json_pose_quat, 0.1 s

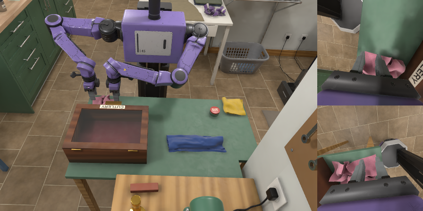R 310 -329 35, 0 0 -100, -100 -1 0, 32. L 314 -197 36, 1 0 -100, 100 1 1, 33. Base. Camera 1200 9 931, -68 2 -73, -1 100 4
{"right": {"position": [0.310, -0.329, 0.035], "rotation": [0.001, 0.710, -0.704, 0.002], "gripper": 0.032}, "left": {"position": [0.314, -0.197, 0.036], "rotation": [0.001, 0.704, 0.710, 0.002], "gripper": 0.033}, "base": [0.000, 0.000, 0.000]}

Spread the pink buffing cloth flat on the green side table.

{"right": {"position": [0.310, -0.329, 0.024], "rotation": [0.000, 0.710, -0.704, 0.003]}, "left": {"position": [0.314, -0.201, 0.025], "rotation": [0.004, 0.704, 0.710, 0.002]}}
